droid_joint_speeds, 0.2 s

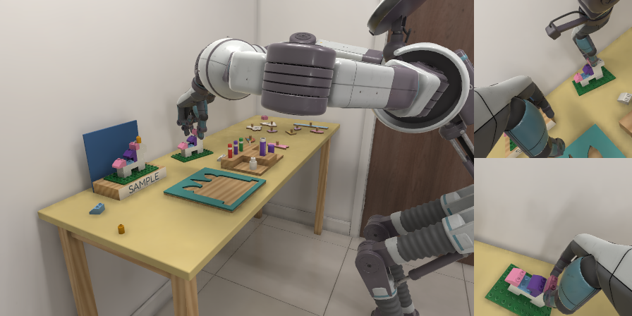R joints 139 7 -110 77 -111 74 -87, 896 128 112, 0 1 -100, 96 -29 0, 13, tips 22 36 153, 23 83 155, 9 55 79. L joints 149 71 -110 114 75 -59 39, 741 348 174, 0 0 -100, -99 15 0, 28, tips 22 -25 153, 22 -91 154, 9 -55 92. Torso joints 282. Base. Camera 92 1189 461, 46 -82 -34, -87 -49 -1

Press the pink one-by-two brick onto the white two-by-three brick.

[-0.01, 0.00, -0.01, 0.00, -0.01, 0.00, 0.03, 1.00, 0.000, 0.000, 0.000, 0.000, 0.000, 0.000, 0.000, 0.000, 0.000, 0.00, 0.00, 0.00, 0.00, 0.00, 0.00, 0.00, 0.77, 0.000, 0.000, 0.000, 0.000, 0.000, 0.000, 0.000, 0.000, 0.000, 0.000, 0.000, 0.000, 0.00]
